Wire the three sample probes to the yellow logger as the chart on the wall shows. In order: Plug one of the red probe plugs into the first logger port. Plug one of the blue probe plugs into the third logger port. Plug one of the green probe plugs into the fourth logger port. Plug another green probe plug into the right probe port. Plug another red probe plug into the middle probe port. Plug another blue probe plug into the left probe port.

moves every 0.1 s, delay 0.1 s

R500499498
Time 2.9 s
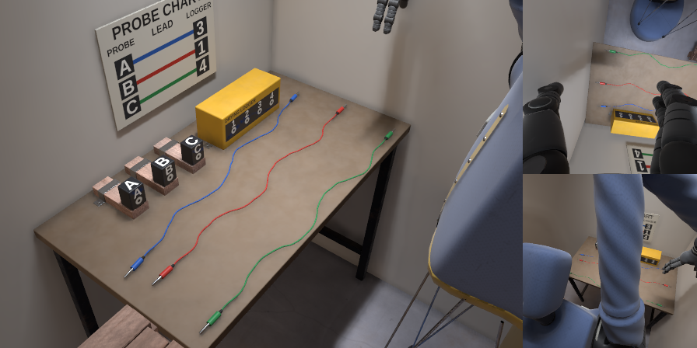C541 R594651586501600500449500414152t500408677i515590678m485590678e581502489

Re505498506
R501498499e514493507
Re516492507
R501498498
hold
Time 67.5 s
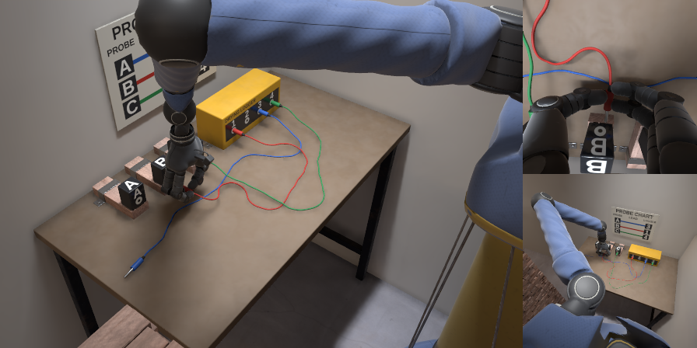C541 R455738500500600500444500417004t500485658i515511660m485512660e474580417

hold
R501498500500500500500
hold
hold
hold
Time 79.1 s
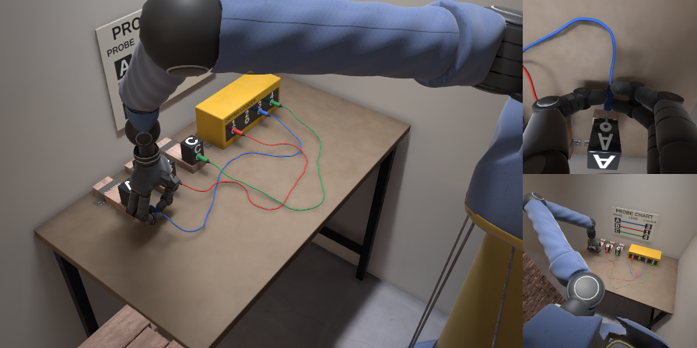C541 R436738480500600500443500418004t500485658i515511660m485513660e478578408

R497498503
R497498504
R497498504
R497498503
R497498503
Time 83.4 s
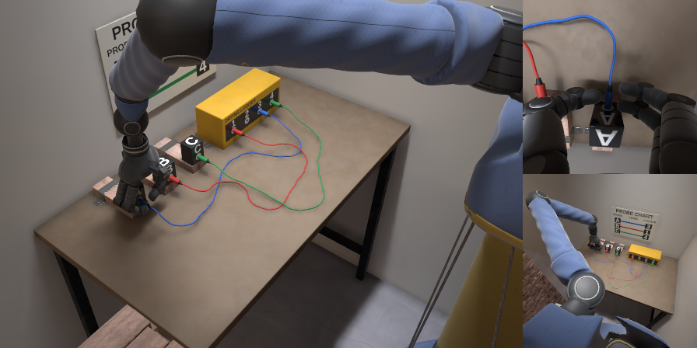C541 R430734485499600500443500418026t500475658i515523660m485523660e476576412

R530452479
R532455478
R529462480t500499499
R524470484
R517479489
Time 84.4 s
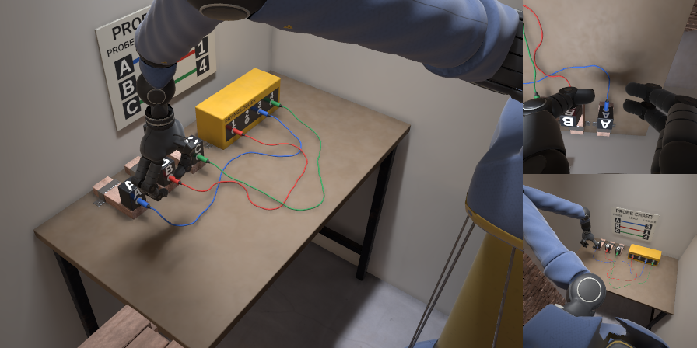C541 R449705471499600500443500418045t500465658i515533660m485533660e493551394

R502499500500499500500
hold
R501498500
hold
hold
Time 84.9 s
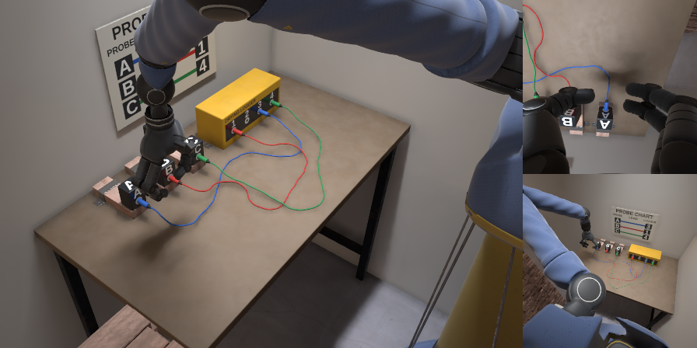C541 R449705471500600500444500417045t500465658i515533660m485533660e493552394

hold
hold
hold
hold
hold
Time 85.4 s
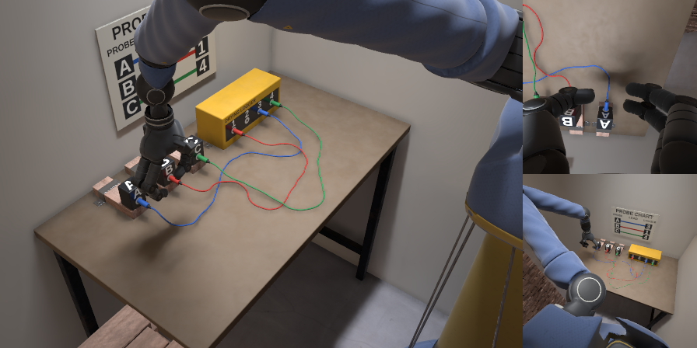C541 R449705471500600500444500417045t500465658i515533660m485533660e493552394

done
